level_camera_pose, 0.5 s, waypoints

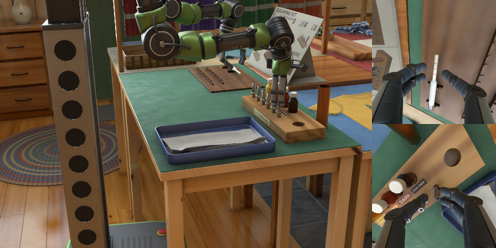R 286 492 1462, 0 100 0, -37 0 -93, 22, tips 0 -20 145, 12 19 146, -12 19 147. L 203 521 2061, 35 93 8, -91 36 -22, 30, tips 0 24 145, 12 -23 147, -12 -24 146. Base. Camera 1389, -1 36 93, 100 3 0
R571623615500600500463500407022t500500500i500500500m500500500 L551630765535593508409536478030t500500500i500500500m500500500 B500500500

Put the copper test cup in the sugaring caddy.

R573614615500600500465500406032t500495500i500505500m500505500
